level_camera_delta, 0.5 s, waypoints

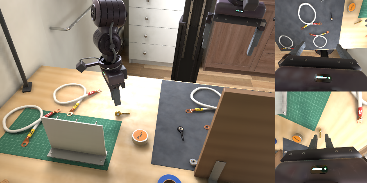R -61 483 549, 9 99 -6, -36 9 93, 25. L 255 277 543, 0 100 0, -95 0 30, 110. Camera 555, 2 63 77, 100 -2 0

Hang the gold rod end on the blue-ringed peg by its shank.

R507511497515513487505 L500500500500500500500
